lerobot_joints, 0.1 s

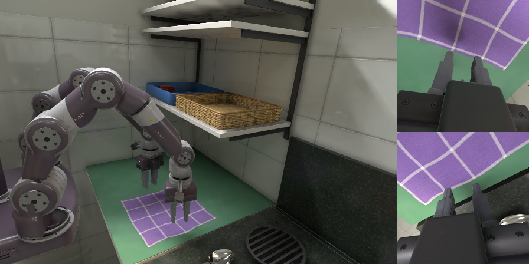R joints 15 16 20 104 0 39 -83, 415 -285 905, 0 -1 -100, 93 -36 0, 30. L joints -34 25 20 89 0 47 -45, 409 -48 903, -1 1 -100, -98 -19 1, 30. Torso joints 633. Base. Camera 100 -836 1415, 53 79 -33, 84 -54 6
{"right_j1.pos": 15.0, "right_j2.pos": 16.3, "right_j3.pos": 20.3, "right_j4.pos": 104.0, "right_j5.pos": -0.4, "right_j6.pos": 39.1, "right_j7.pos": -83.4, "right_grip.pos": 32, "left_j1.pos": -34.2, "left_j2.pos": 24.9, "left_j3.pos": 19.8, "left_j4.pos": 88.8, "left_j5.pos": -0.1, "left_j6.pos": 47.3, "left_j7.pos": -45.0, "left_grip.pos": 32, "t1.pos": 633.2, "forward.pos": 0.0, "left.pos": 0.0, "turn_left.pos": 0.0}

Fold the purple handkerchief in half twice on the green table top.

{"right_j1.pos": 14.0, "right_j2.pos": 19.2, "right_j3.pos": 19.0, "right_j4.pos": 99.9, "right_j5.pos": -1.0, "right_j6.pos": 41.4, "right_j7.pos": -100.6, "right_grip.pos": 32, "left_j1.pos": -32.8, "left_j2.pos": 27.5, "left_j3.pos": 18.5, "left_j4.pos": 85.4, "left_j5.pos": -0.4, "left_j6.pos": 49.0, "left_j7.pos": -54.2, "left_grip.pos": 32, "t1.pos": 633.2, "forward.pos": 0.0, "left.pos": 0.0, "turn_left.pos": 0.0}
